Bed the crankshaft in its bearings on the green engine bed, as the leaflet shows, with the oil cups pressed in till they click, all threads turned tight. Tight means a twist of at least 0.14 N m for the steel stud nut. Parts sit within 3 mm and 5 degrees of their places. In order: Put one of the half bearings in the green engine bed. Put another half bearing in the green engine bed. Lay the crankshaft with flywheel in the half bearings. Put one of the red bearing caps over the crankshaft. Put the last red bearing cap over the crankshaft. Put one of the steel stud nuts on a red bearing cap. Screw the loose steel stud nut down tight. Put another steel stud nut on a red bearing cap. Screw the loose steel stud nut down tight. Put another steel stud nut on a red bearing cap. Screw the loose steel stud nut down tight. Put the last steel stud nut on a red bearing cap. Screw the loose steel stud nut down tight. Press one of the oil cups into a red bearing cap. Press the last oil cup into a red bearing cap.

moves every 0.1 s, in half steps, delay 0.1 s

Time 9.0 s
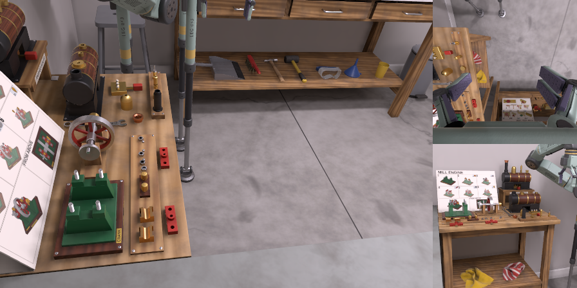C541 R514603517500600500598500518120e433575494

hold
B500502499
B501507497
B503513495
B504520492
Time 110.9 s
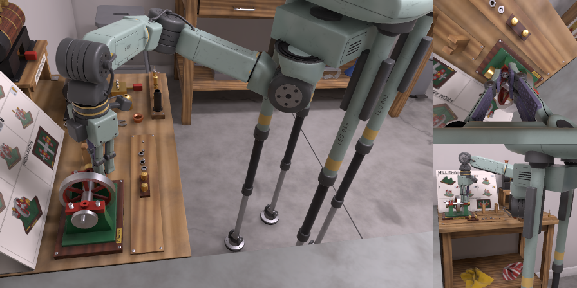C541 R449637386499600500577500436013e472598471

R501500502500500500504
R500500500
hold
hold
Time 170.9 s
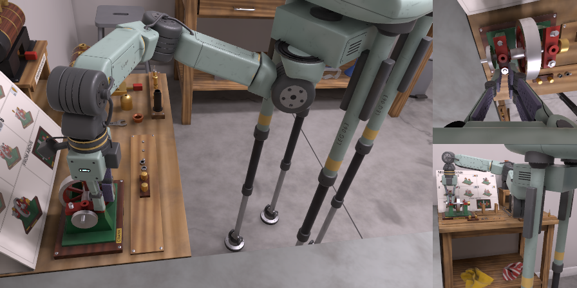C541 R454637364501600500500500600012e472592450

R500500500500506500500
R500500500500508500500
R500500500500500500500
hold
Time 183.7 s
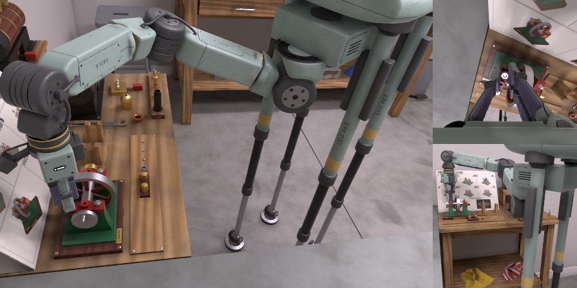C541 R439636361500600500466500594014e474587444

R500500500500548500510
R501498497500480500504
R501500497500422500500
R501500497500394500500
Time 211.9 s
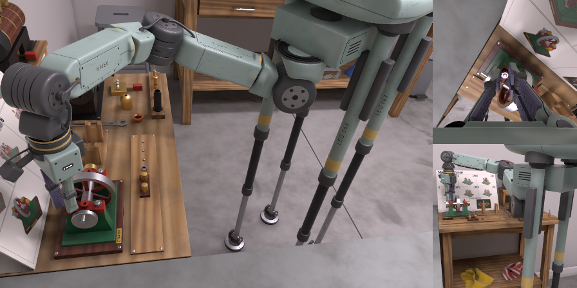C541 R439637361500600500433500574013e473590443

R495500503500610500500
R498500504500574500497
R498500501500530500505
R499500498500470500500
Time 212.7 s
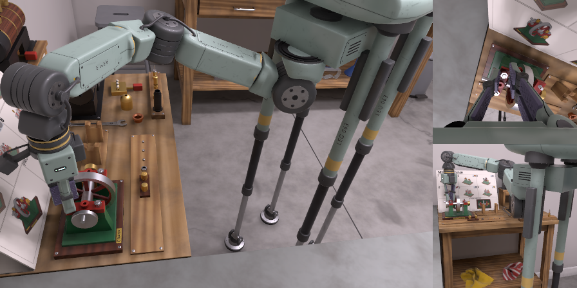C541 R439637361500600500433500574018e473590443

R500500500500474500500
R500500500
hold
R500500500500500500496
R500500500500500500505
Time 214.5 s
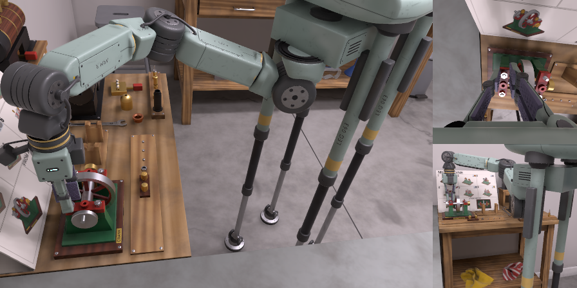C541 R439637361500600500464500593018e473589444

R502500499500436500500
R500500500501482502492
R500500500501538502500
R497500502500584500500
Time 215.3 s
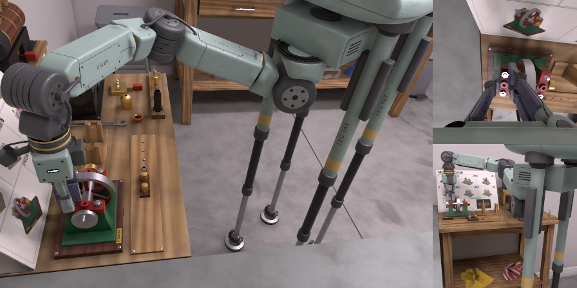C541 R439637361500600500482500598013e474588444

R497500499500464500505
R500500500500502500500
hold
hold
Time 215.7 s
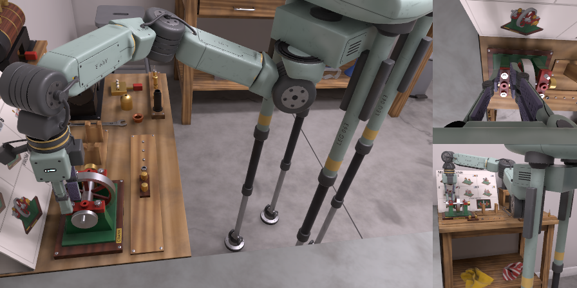C541 R439637361500600500491500600018e474587444

hold
hold
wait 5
R502500499500472500500
R501500497500444500500
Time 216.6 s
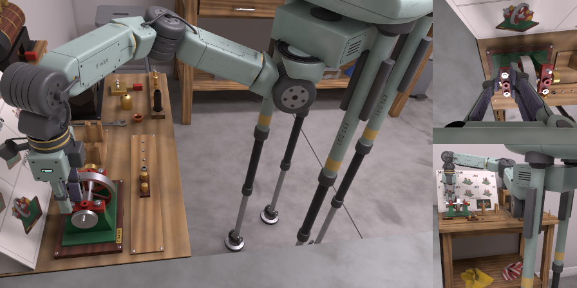C541 R439637361500600500492500600018e474587444

R501502497500434500500
R501502497500434500500
R501500497500434500500
R501500497500438500492
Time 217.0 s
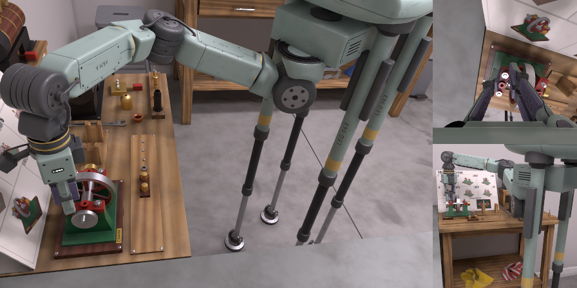C541 R439637361500600500445500583018e473590443

R500500500500462500500
hold
R500500500500498500500
hold
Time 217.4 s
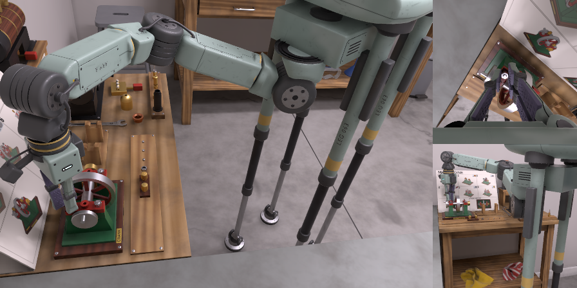C541 R439637361500600500427500568013e473590443

hold
R498500501500540500497
R498500501500582500500
R498500504500598500500
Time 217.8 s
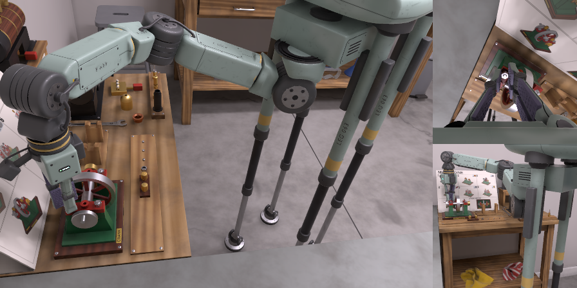C541 R439637361501600500442500581012e473590443

R499500503500592500500
R499498503500560500500
R500498500500518500505
R501498497501464502500
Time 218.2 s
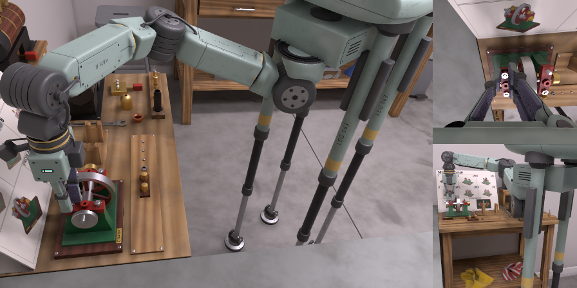C541 R439637361501600500491500600013e474588444

R501500497501420502500
R502502496500400500500
R502502496500404500500
R502500499500438500500
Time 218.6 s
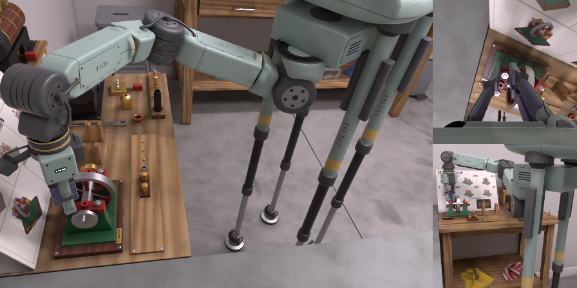C541 R439637361500600500440500580018e473589443

R500500500500482500492
R498500501500536500500
R497500502500580500500
R499500503500600500500
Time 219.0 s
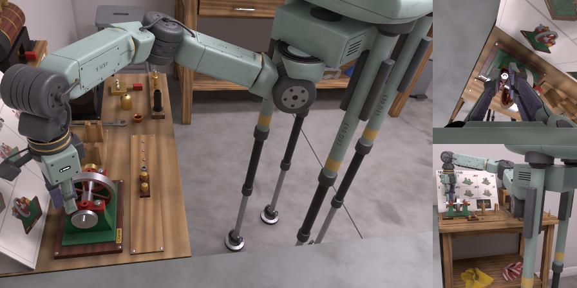C541 R439637361500600500448500585014e473589443

R499498503500596500500
R499498503500560500500
R500498500500518500510
R501498497500464500504
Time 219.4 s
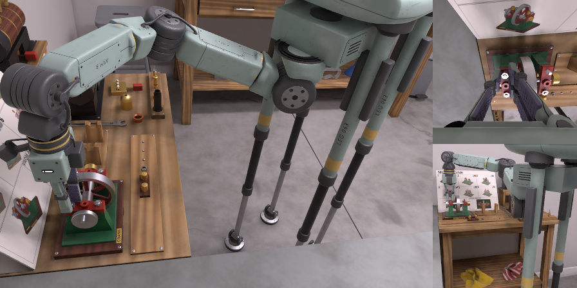C541 R439637361500600500491500600014e474587444

R502498496500420500500
R501502497500402500500
R501502497500404500500
R502500499500436500500
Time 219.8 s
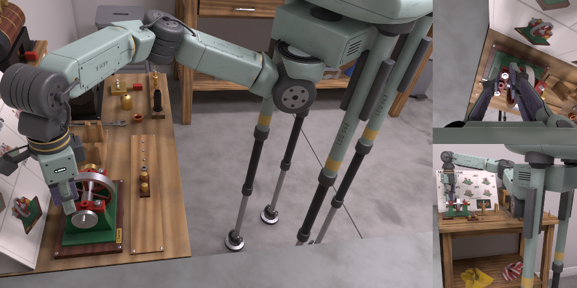C541 R439637361500600500440500580018e473589443

R500500500500482500492
R498500501500536500500
R498500501500580500500
R498500504500600500500
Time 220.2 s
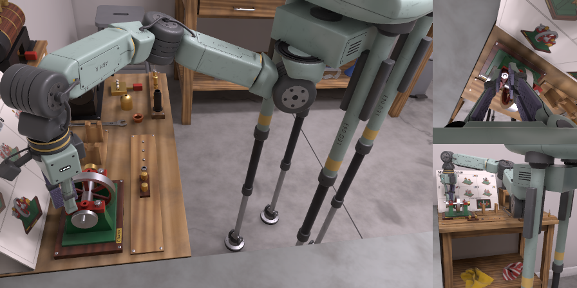C541 R439637361500600500440500580013e473590443

R499500503500596500497
R499500503500562500497
R500500500500518500505
R501500497500464500500
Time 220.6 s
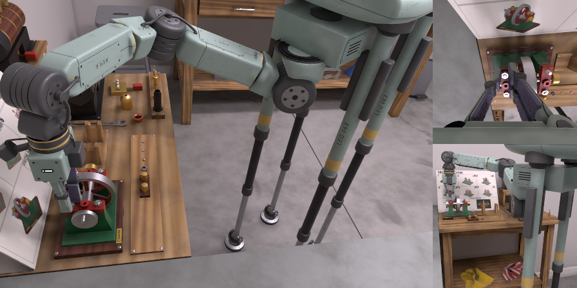C541 R439637361500600500491500600013e474587444

R501500497500420500500
R502500496500400500500
R502500496500402500500
R502500499500438500500
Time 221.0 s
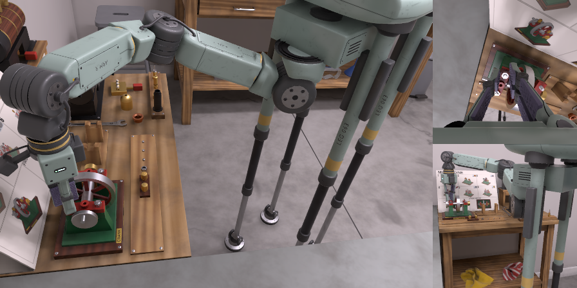C541 R439637361500600500440500580018e473589443

R500500500500482500492
R498500501500536500500
R497500502500580500500
R499500503500600500500
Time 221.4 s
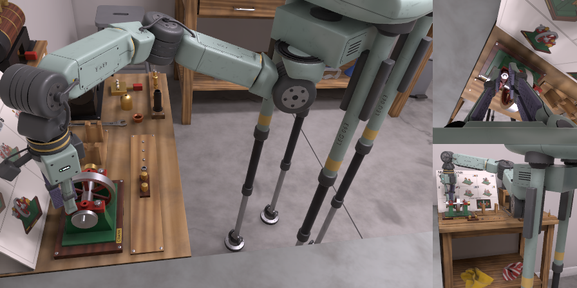C541 R439637361501600500440500580014e473590443

R499500503500596500500
R499500503500562500495
R500500500500518500510
R502500499500464500504
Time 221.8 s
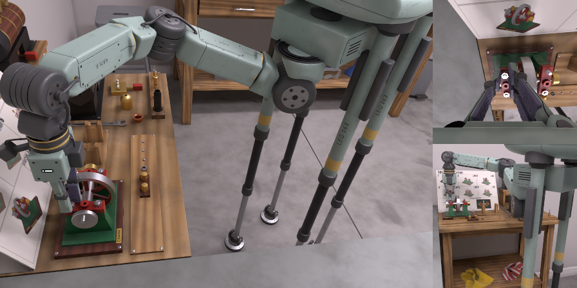C541 R439637361500600500491500600014e474587444

R502500496500420500500
R502500496500400500500
R501500497500406500500
R501500497501438502500
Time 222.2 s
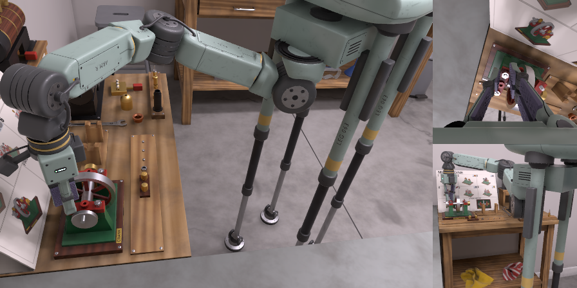C541 R439637361501600500440500580018e473589443

R500500500500482500492
R498500501500536500500
R498500504500580500500
R498500504500600500500
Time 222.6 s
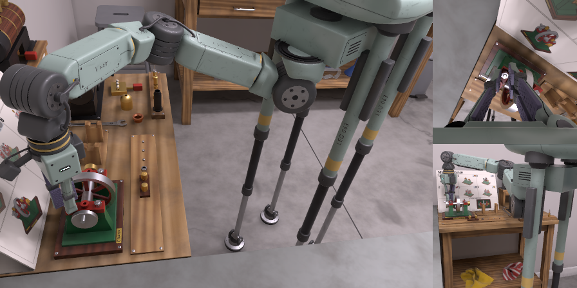C541 R439637361500600500440500580013e473590443

R499500503500596500500
R499500503500562500497
R500500500500520500505
R499500498501470502500
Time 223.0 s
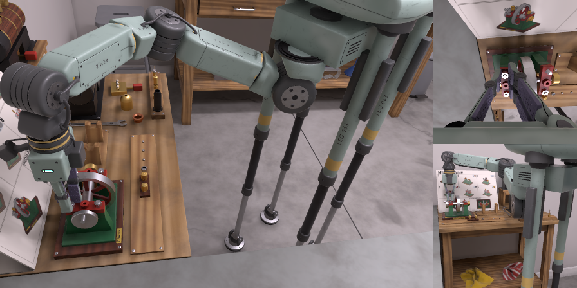C541 R439637361501600500491500600013e474587444

R501500497501430502500
R502500496500412500500
R502500496500416500492
R501500497500446500500
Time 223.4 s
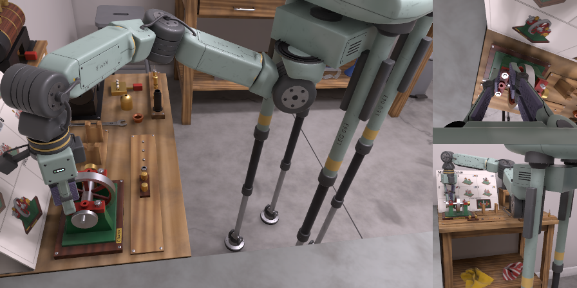C541 R439637361500600500446500584018e473589443

R500500500500478500500
hold
hold
R500500500500500500495
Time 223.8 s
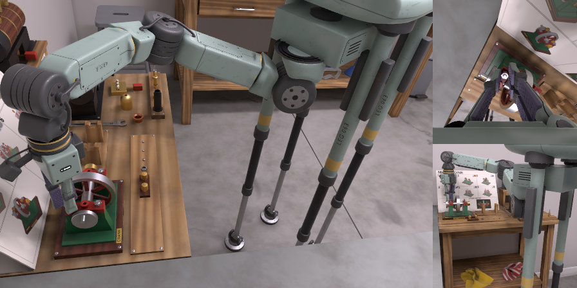C541 R439637361500600500432500573014e473590443

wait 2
R500500500500536500500
R499500503500574500500
R499500503500590500500
R499500503500582500500
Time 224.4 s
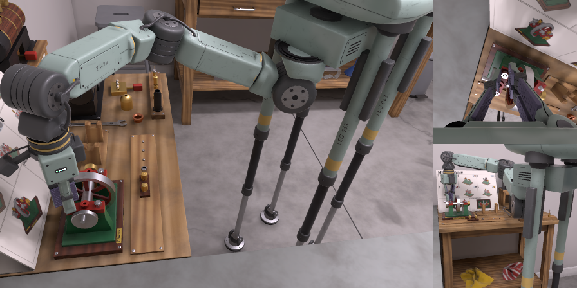C541 R439637361500600500453500588014e473589444

R499500503500554500500
R500500500500516500510
R501500497500462500504
R501500497500420500500
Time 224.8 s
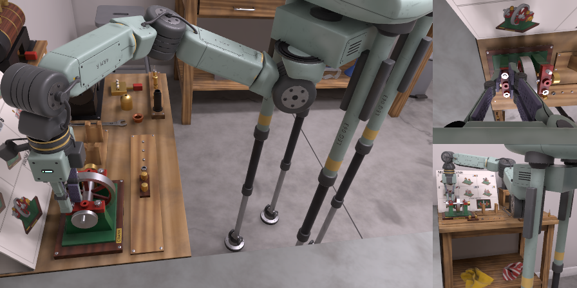C541 R439637361500600500491500600014e474587444

R502500496500400500500
R502500496500404500500
R501500497500438500500
R500500500500480500492
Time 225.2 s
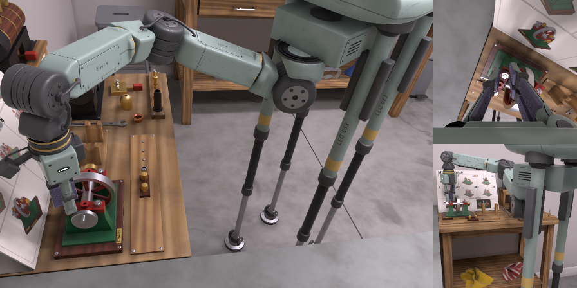C541 R439637361500600500434500575018e473590443

R499500503500536500500
R499500503500580500500
R498500504500600500500
R498500504500596500500
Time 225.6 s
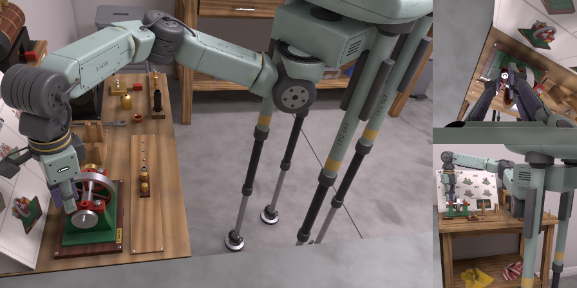C541 R439637361500600500448500585013e473589444

R499500503500564500497
R500500500500518500505
R499500498500464500500
R501500497500420500500
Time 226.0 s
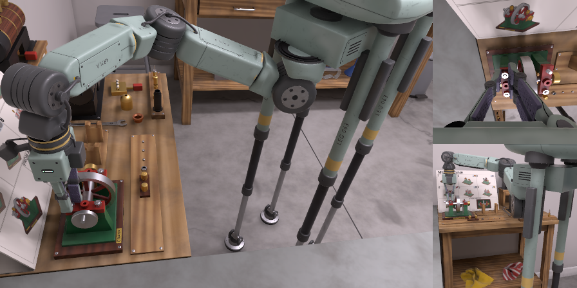C541 R439637361500600500488500599014e474588444

R502500496500398500500
R502500496500402500500
R501500497500438500500
R500500500500480500492
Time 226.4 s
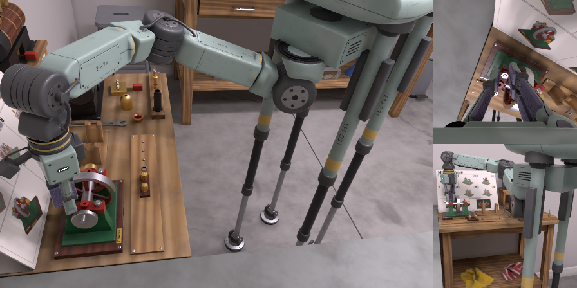C541 R439637361500600500434500575018e473590443

R498500501500538500500
R499500503500580500500
R499500503500600500500
R499500503500596500500
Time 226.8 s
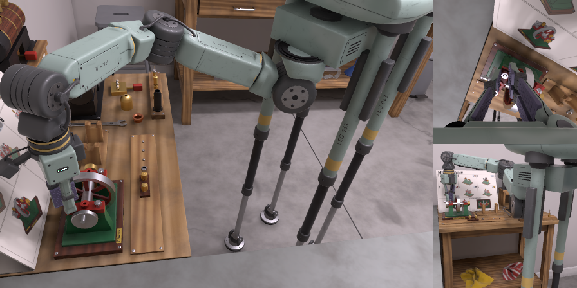C541 R439637361500600500448500585014e473589444

R499500503500564500496e501496502
R500500500500518500510
R501500497500462500504
R501500497500420500500
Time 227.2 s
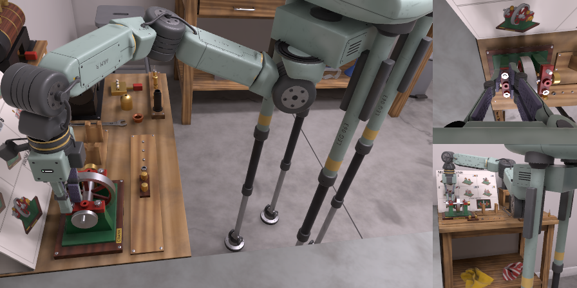C541 R439637361500600500487500599020e473588444

R502500496500402500500
R502500496500404500500
R502500499500436500500
R500500500500482500492
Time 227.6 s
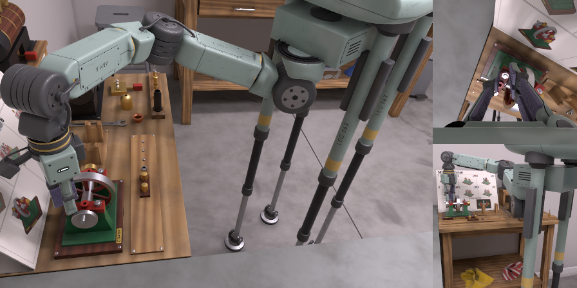C541 R439637361500600500434501575018e473590443

R498500501500538500500
R498500501500580500500
R497500502501598502500
R498500504500598500496
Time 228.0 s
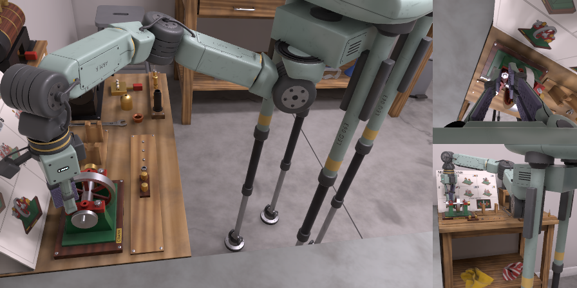C541 R439637361500600500447500585013e473590444

R499500503500564500500
R500500500500520500510
R499500498500468500505
R501500497500430500500
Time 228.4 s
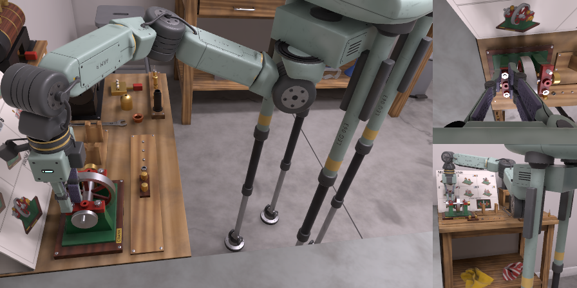C541 R439637361500600500491500600013e474588444

R502500496500414500500
R502500496500416500492
R502500499500444500500
hold
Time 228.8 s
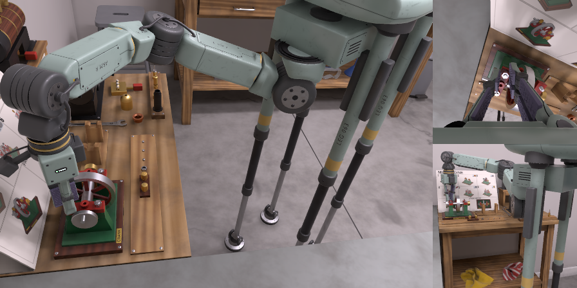C541 R439637361500600500440500580015e473590443

R500500500500496500500
hold
hold
R500500500500500500510
R500500500500500500504
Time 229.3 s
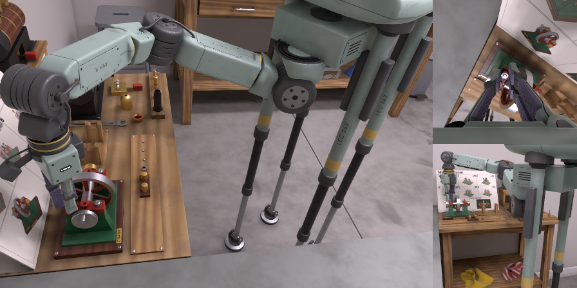C541 R439637361500600500432500574014e473590443

hold
hold
hold
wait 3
R502500499500490500500
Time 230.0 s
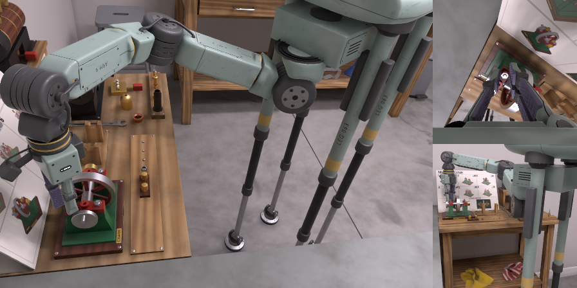C541 R439637361500600500432500574018e473590443

R502500499500480500500
R500500500500484500500
hold
R500500500
